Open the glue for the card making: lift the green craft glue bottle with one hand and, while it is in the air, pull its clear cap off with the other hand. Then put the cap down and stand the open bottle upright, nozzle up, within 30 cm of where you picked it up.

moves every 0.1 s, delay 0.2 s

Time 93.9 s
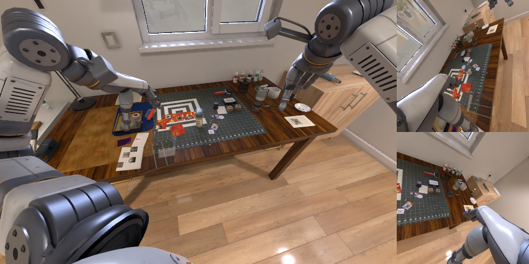C545 R566552341501600501552499586096t515488623i521606624m504606625r487607622l472604602e581534265 L460560327499600500448500415096t515512623i521394624m504394625r487393622l472396602e401556286

hold
Rm500498500
Ri498500500m500481499r500489501l500498501
Ri496500500m500456485r500458494l502476507
Ri495500500m502444462r502436467l506446496
Rm502458456r503448447l507439468
Ri498500500m502482468r502476456l504462454
Rl502488463
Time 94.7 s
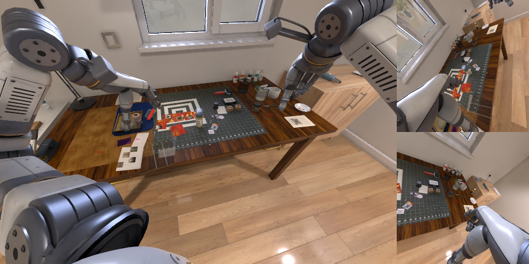C545 R566552341501600501552499586073t515488623i516605624m505548592r489543592l477551598e581534265 L460560327499600500448500415096t515512623i521394624m504394625r487393622l472396602e401556286

Rm500499494l500500483
Rt500501500i500499500m500500496r500501495l501500494 Lt500499500i500501500m500501500r500501500l500501500
R499501501t500511501i500489501 L501503504500499498500t500489501i500512501m500512500r500512500l500509505
R497503502501500501500t500514501i500488501m500500498 L502508509500497495500i500513501
R495506503502500503500t500509502i500491502 L503515517499495491500i500506501m500512500r500512500
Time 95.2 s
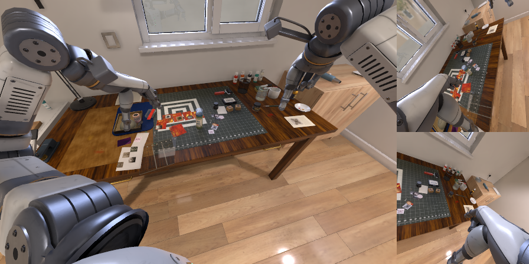C545 R566552341501600501552499586067t515491624i516602625m506544575r490540567l479539560e581534265 L461560328501600500448500414096t515509624i521398625m504397625r487396622l472398603e401556286

R493509505502500505500t501525501i501476501m500500497r500500497l500500498 L504521524499493488500t500494500i500504500m500505500r500505500l501504502
R490512507503500506500t500508501i500491501m500500499r500500499l500501500 L505524528499491486500t500494501i500503500m500501500r500503500l501502501e499515489
R487514508504500507500t501525498i501476498m500500498r500500498l500500498 L506525529499491485500t500483501i500510500m500503500e500515490
R487516509505500507500t499492499i499508499m500500502r500500501l500500501 L506525529499491485500t500494500i500501500m500502500
R487516509505500508500t499490499i499511499 L506525529499491485500t500503500m500501500
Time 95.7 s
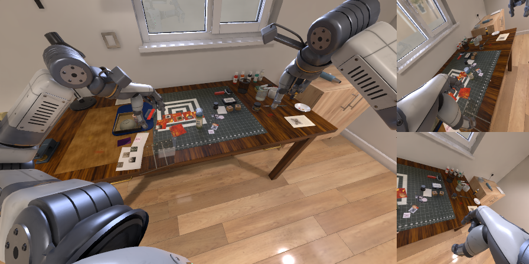C545 R561558344491599506552499586032t516514626i516578626m506544573r490540565l479539559e581539266 L464571340523597499461508408070t515495625i521410626m504408625r488408622l473406608e400563281

R487516509504500508500 L506526529500491484500t500509499
R487516510504500508500 L506526530500490484500
R486516510505500508500 L507526530499490485500
R486516509505500508500 L507526529499491485500
R486517509505500508500 L507526529499491484500
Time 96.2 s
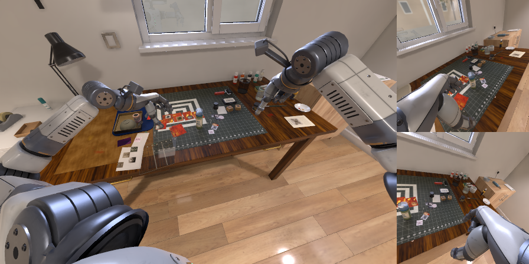C545 R553566350477596514552500586047t515504625i515589626m506544575r490540566l478539559e581548267 L469585356549587503480514403073t515498624i521409626m504409625r488408622l473407608e400566279

R486517510505500508500 L507525529500490484500e503495512
R486516510505500508500 L507526529500490485500
R487516509504500508500 L508527529499491485500
R489514508503500506500 L506521525499492487500
R492510506503500504500 L503514518500494491500
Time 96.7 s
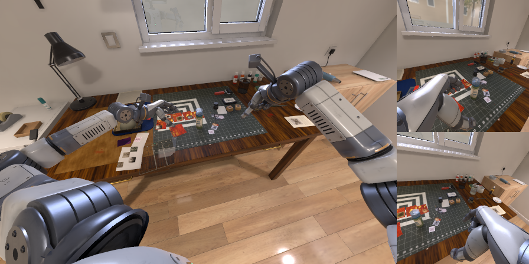C545 R545575355463590522551500586048t515504625i515589625m506544575r490540566l478539559e580557267 L474599371571569511501514401074t515498624i521409626m504409625r488408622l473407608e402563286

R494506503502500503500 L503510512500496493500
R495506503502500503500 L502509511500496495500
R495506504502500503500 L501509511500496495500
R495506503502500503500 L502509511500496495500
R495506503502500503500 L503510512500496494500e507514508
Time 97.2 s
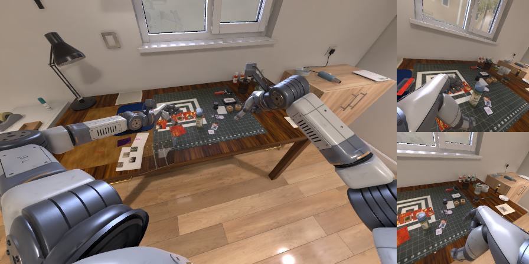C545 R541579358457586526551500586048t515504625i515589625m506544575r490540566l478539559e579561267 L476605379579559516511513401074t515498624i521409626m504409625r488408622l473407608e405557294

R494507504502500503500 L504513512499496493500e509511510
R494508505502500503500 L502512514499496493500e510513509
R494508504502500504500 L504514513499496493500e511517508
R494508505502500504500 L505518518499494491500
R493510506502500504500 L507523523499492488500
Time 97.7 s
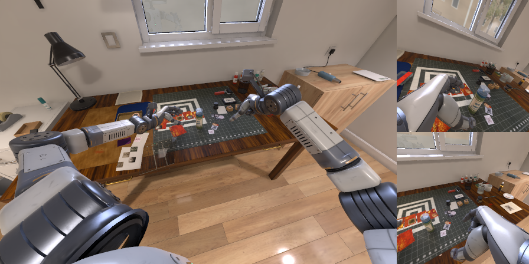C545 R538583360452583529551500586048t515504625i515589625m506544575r490540566l478539559e578565267 L478610386584549522520510402074t515498624i521409626m504409625r488408622l473407608e410565299

R493509505502500504500 L507522522499493488500
R495506503502500503500 L505517516499495491500
R498502501 L502509509500497495500
R499501500
hold
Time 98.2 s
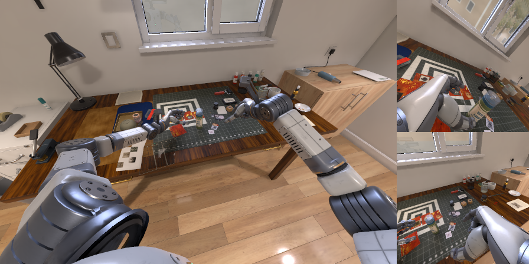C545 R535586363447579532551500586048t515504625i515589625m506544575r490540566l478539559e576568266 L481619395589534530531504405074t515498624i521409626m504409625r488408622l473407608e420576304

hold
L507501499t500496500i500501500m500502500r500502500l500502501
L516502498499500500500t500494500i500504500m500505500r500505500l500504501
L525506500t500494500r500505500l500504501
L530509503t500494500i500504500m500505500r500505500l500506501
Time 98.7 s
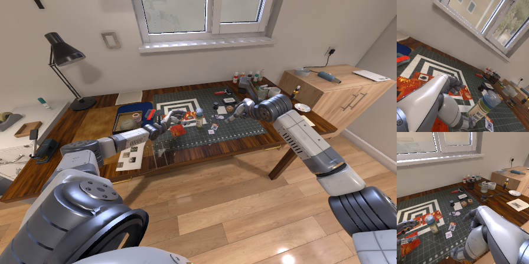C545 R534587363447579532551500586048t515504625i515589625m506544575r490540566l478539559e576568266 L484619395589534530531504405069t515495624i521411626m504411625r488410622l473409608e421579303

L529509506i500504500m500505500r500505500
L525508507t500495500i500504500m500505500r500505500l500506500
L519507507t500496500i500504500m500505500r500505500
L514506505t500496500i500504500m500505500r500505500l500504500
L507503503t500496500i500505500m500505500r500505500l500505500
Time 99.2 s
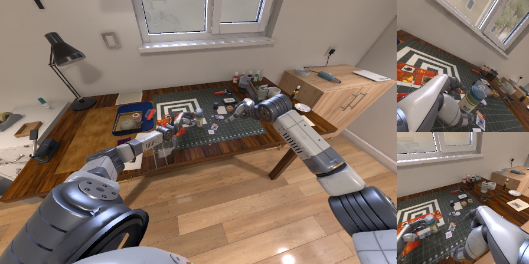C545 R534586362447579532551500586048t515504625i515589625m506544575r490540566l478539559e576568267 L498624398589534530531504405055t515488624i521417626m504419625r488418622l473417609e432588305

Lt500496500i500505500m500505500r500505500l500505500
Lt500496500i500505500m500505500r500505500l500504500
Lt500496500i500506500m500505500r500505500l500505500
Lt500496500i500506500m500505500r500505500l500505500
L500500500t500496500i500506500m500505500r500505500l500505500
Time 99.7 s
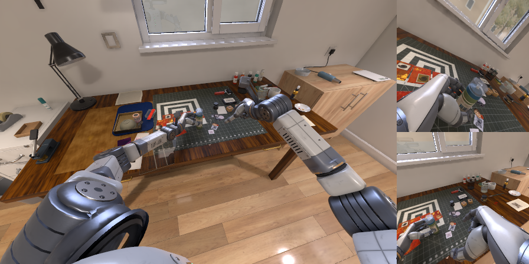C545 R534586362447579532551500586048t515504625i515589625m506544575r490540566l478539559e576568266 L500625398589534530531504405041t515482624i521425626m504426625r488426622l473424609e434588306

Lt500496500i500506500m500505500r500505500l500505500
Lt500501500i500503500m500501500r500505500l500505500
Lt500492499i500504499m500502499r500505500l500504500
Lt501482496i500508497m500503498
L500499499t502475494i500511497m500506498
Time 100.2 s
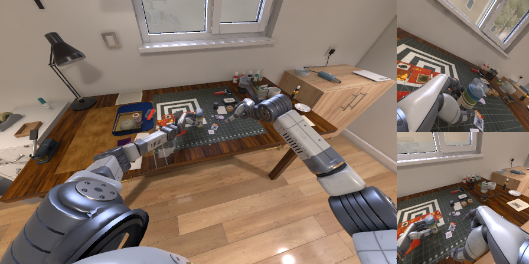C545 R534586362447579532551500586048t515504625i515589625m506544575r490540566l478539559e576568266 L500625399589534530531504405036t515481624i521430626m504430626r488433622l473432609e434588306

L501491499t501477494r500504499
L504482497499500500500i499513497m500507498l500502500
L508476490
L510477483
L512480479i500513497
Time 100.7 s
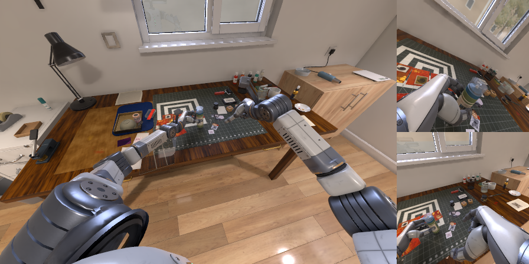C545 R534586362447579532551500586048t515504625i515589625m506544575r490540566l478539559e576568266 L502618396589535530531503405032t516478624i521430625m504431625r487434622l472434609e436596300

L518487471
L523493464
L524495462
L522496466
L517497474
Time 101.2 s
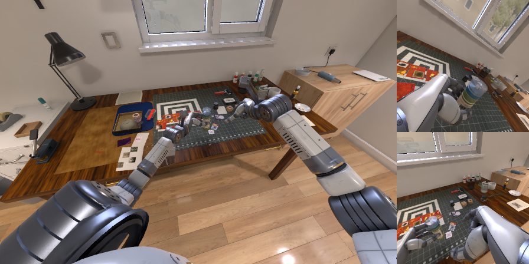C545 R534586362447579532551500586048t515504625i515589625m506544575r490540566l478539559e576568266 L512612380589535531532503405032t516478624i521430625m504431625r487434622l472435609e445609283

L511498484
L505499493
hold
hold
hold
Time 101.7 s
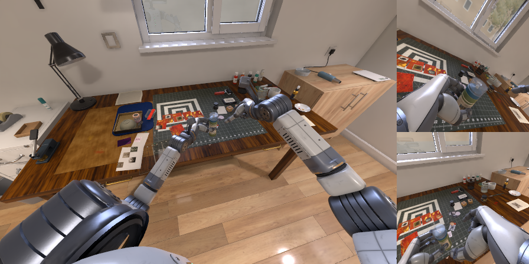C545 R534586362447579532551500586048t515504625i515589625m506544575r490540566l478539559e576568266 L517611372589534531532503405032t516478624i521430625m504431625r487434622l472435609e450612276

R493501505t500504500i500496500
R485503511499500499500
R476506517498500498500i500495500e477488516
R472509520498501498500t500503500i500495500e473483517
R476513517t500503500e476485514
R482516512t500503500i500495500e481492509
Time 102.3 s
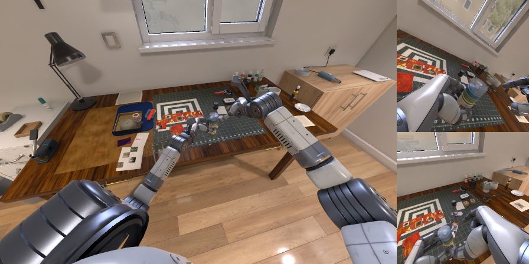C545 R527588368448580530551501586042t515508625i515585625m506544575r490540566l478539559e567564273 L517611372589534531532503405032t516478624i521430625m504431625r487434622l472435609e450612277

R488516508t500503500i500495500e487494506
R491512506t500503500i500495500e490496504
R495506503t500504500i500495500 L500500500500500501500
Rt500504500i500495500
Rt501504500i500495500 Lt500478494r501505498
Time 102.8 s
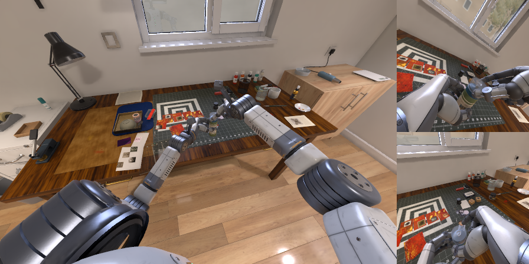C545 R519596373449581530552501586034t515512625i515577626m506544575r490540566l478539559e560561276 L517611372589534531532503405032t516478624i521430625m504431625r487434622l472435609e450612277

R500500500500500499500t501504500i500495500
Rt500504500i499495500
Rt500505500i500494500 Lr500503499
Rt500501500i500494500
Rt500506499i501494498m500500499
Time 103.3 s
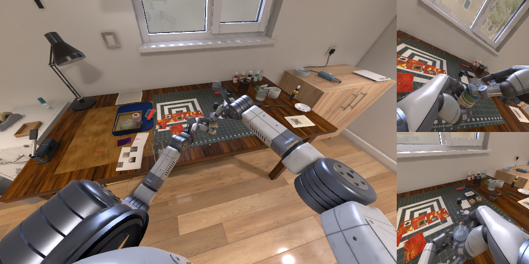C545 R519596374450581530552500586025t515517625i515570626m506544575r490540566l478539559e559561276 L517611372588535531532504405032t515478624i521431625m504431625r488435621l472435609e450612277

Rt501516497i502485496m500500497r500500498l501500498
Rt502526494i503477492r500500497
Rt502527493i503476492m500500497l501500497
Rt502528493i504475492m500500497r500500497
Ri504475491m500500497r500500497l501500498
R500497500m500500497l500500498
R500493500m500500497r500500497l500500498e502493500
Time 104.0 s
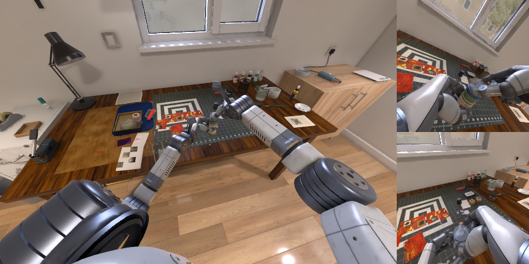C545 R519596374450581530552500586022t515519624i515568625m506544570r490540562l479539556e559561276 L517611372588535531532504405032t515478624i521431625m504431625r487434621l472435609e450612277

R500490500e503488501
R500488500m500500497r500501497l500501498e502489502
R500487500e503490500
R499486501t505527493m500500497r500501498l500501498e501489501
R500484501e502487500 Lt498478494i499512497m500506499
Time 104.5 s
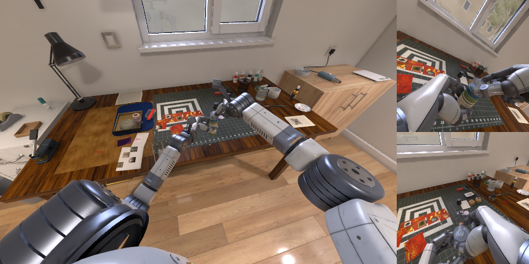C545 R519593373450581530552501585022t513519624i514568625m506544566r490540558l479540553e560557276 L517609372589534531532505405032t516478624i521431625m504431625r488435621l472435609e450612277

R501491499e502490500
R500491500t502527493m500501499r500501499l500501499
R500492500
R500495500
Ri504475492r499501499
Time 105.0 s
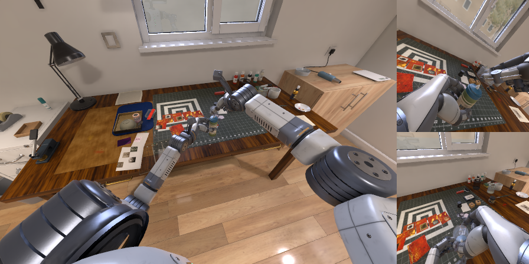C545 R518586374450581530552500586022t516519625i515568625m506545563r490541557l478541551e560551277 L517611372588535531532504405032t515478624i521431625m504431626r487434621l472435609e450612277

hold
hold
R506504492500500501500 L496500506
R512509483501500501500 L491501514
R520519475501500502500 L485502522499500501500
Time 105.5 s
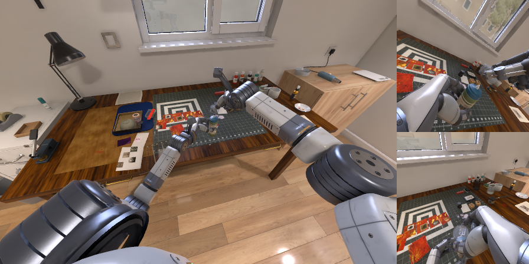C545 R519586373449581530552501586023t516519625i515568625m506545563r490542556l478541551e562552276 L516611373589535531531504405032t514478624i521431625m504431626r487434621l472435609e449612277

R521529471501500502500 L481502528
R517540476501500502500 L480502530
R511548484501499501500 L479503531499500501500
R505552492e502526491 L479503531e482477528
R502553498t501527492r500501500e493524496 L480502529
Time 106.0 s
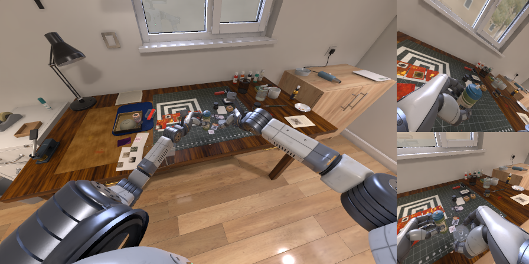C545 R528603360447579532552500586023t516519625i515568625m506545563r490542556l478541551e578564267 L507613387588537530531502405032t514478624i521431625m504431626r487434621l472435609e441604290

R500552500e488526497 L483501523
R500552499e485527498 L488500517499499501500
R500544499e485522498 L494500509
R500533500e486516499
R500522500e490511500
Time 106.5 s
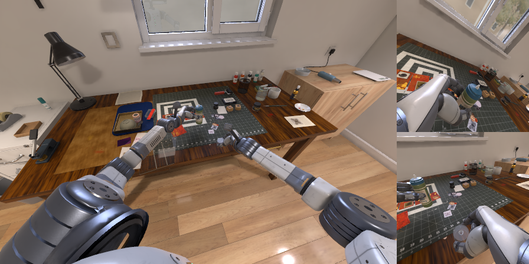C545 R529631360447579531551500586022t515520624i514569625m506545563r490543556l478541551e572577265 L499613398588538530531502405032t514478624i521431625m504431626r487434621l472435609e436595300

R500513500e494506500
R500505500
L500500500
hold
Lt501478494
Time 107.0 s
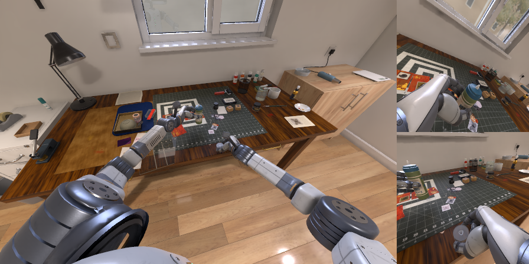C545 R529637360447578532551499586022t515519624i515568625m506545563r490543556l478541551e569580265 L499613399588538530532502405032t514478624i521431625m504431626r487434621l472435609e436595300

R500500500500500500500
hold
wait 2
Rt501523495i504478493 L500503500
Rt500510499i502490498 L500506500
Rt500499500i500501500 L500508500
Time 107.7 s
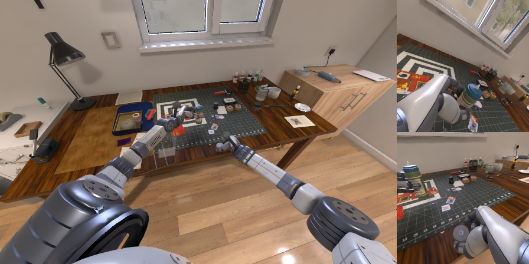C545 R529636360447578532551499586022t515519624i514568625m506545563r490543556l478541551e570580265 L499614398588538530532502405032t515478624i521431625m504431626r487434621l472435609e436595300

Rt500497500i499503500 L500510500
Rt500496500i499505500 L500510501
R500499500t500499500i500504500m500500502r500499501l500499501 L500510501
R503493498499500500500t500495500i500509500m500499503r500498502l500499502 L500510500
R506485497t500490500i500516500m500499507r500497504l500499503 L500511500
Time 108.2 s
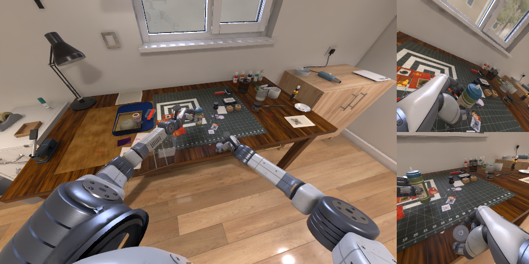C545 R529636360447578532551499586028t515516624i514572625m506545563r490543556l478541551e570580265 L499619399588538530532502405032t515478624i521431625m504431626r487434621l472435609e436595301

R511472494t500491500i500512500m500499507r500499507l501498504 L500509500500501500500
R516463491t500495500m500500506l501499505 L500507500
R520459489m500500504r500500504e530476490 L499505500
R520461488m500500503r500500502l501500503e528475489 L500505500e497492506
R516469490r500500502e521480490 L500503501e497490507
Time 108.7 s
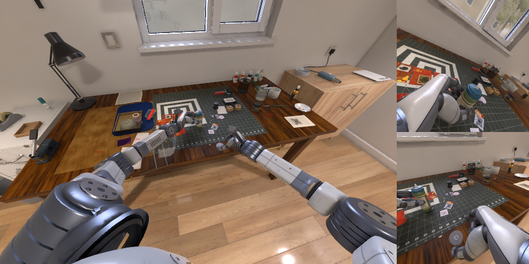C545 R534623357447579532551500586044t515507624i514587626m506544572r490541563l478539557e581572261 L499624398588538529531501405032t515478624i521431625m504431626r487434621l472435609e435592303

R510480493r500500502l500500502 L499504500e497491506
R505490497 L499504500500500500500e498494503
Rl500500501 Le500499501
hold
hold
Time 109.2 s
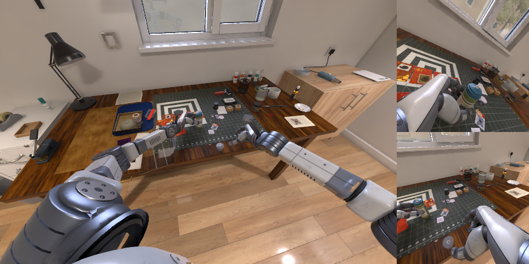C545 R540611353447579532551500586044t515507624i514587626m506544574r490541566l478539559e588566258 L499624399588537529531502405032t516478624i521431625m504431626r487435621l472435609e434588306

hold
hold
hold
L500500500500500500500
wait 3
Lt500486497i500507498m500504498r500502499
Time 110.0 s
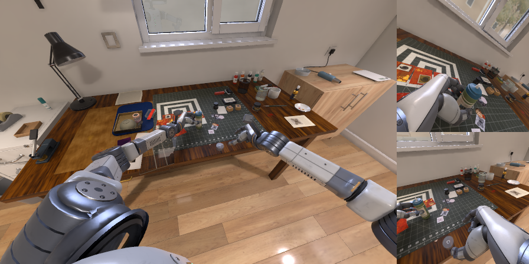C545 R540611353447579532551500586044t515507624i514587626m506544574r490541566l479539560e588566258 L499624399588537530531502405032t516478624i521431625m504431626r487435621l472435609e434588306

Lt500498500i500501500m500501500r500501500
Lt500502500i500498500m500498500r500498500l500498500
Lt500503500i500496500m500496500r500496500l500496500
Lt500506500i500492500m500491500r500489500l500489500
Lt500506500r500489500l500487500
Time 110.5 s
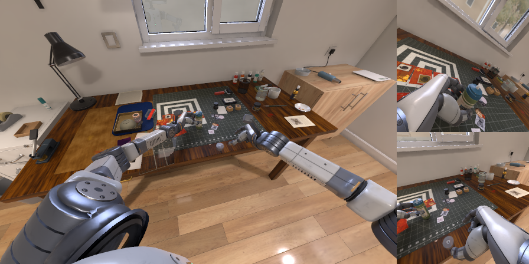C545 R540611353447579532551500586044t515507624i514587626m506544574r490541566l479539560e588566258 L499624399588537529531502405038t516481624i521428625m504429626r487433621l472433609e434588306

Lt500503500i500496500m500496500
Lt499500500
L497499499t500507500i500492500m500492500r500491500l500491500
L489498496t500515500i500484500m500484500r500483500l500486498
L478493492i500485500
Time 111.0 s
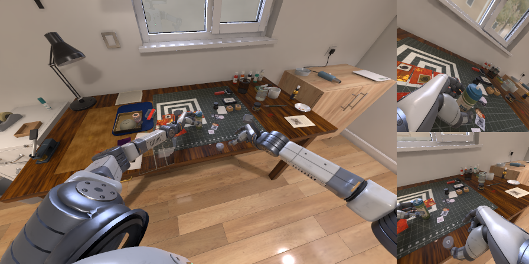C545 R540611353447579532551500586044t515507624i514587626m506544574r490541566l479539560e588566258 L499624399588537529531502405051t515486624i521421626m504421626r487420621l472418610e433588306

L468486489
L462478488l500497499
L461473487500500500500
L466474488
L476479491l500499500
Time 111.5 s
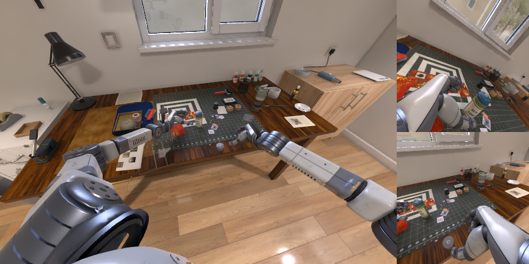C545 R540611353447579532551500586044t515507624i514587626m506544574r490541566l479539560e588566258 L481616393588537530531502405080t515501624i521406626m504406626r487405621l472405607e417577301

L485487494
L493494497
hold
hold
hold
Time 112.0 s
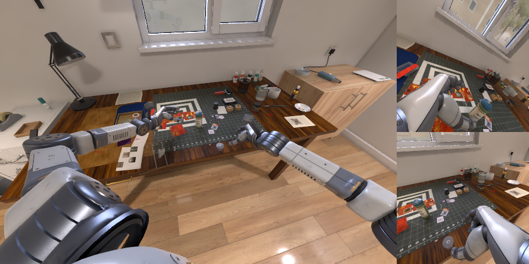C545 R540611353447579532551500586044t515507624i514587626m506544574r490541566l479539560e588566258 L474609390588537529531501405080t515501624i521406626m504406626r487405621l472405607e411566299

hold
L500500500
hold
hold
hold
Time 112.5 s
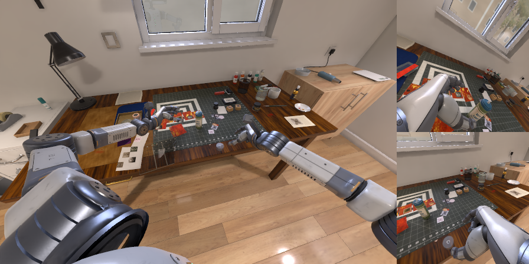C545 R540611353447579532551500586044t515507624i514587626m506544574r490541566l479539560e588566258 L474609390588537529531501405080t515501624i521406626m504406626r487405621l472405607e411566299

hold
hold
hold
hold
hold
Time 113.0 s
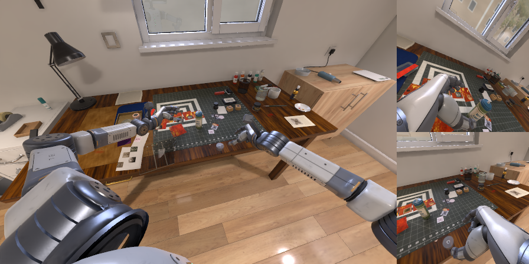C545 R540611353447579532551500586044t515507624i514587626m506544574r490541566l479539560e588566258 L474609390588537529531502405080t515501624i521406626m504406626r487405621l472405607e411566299

done
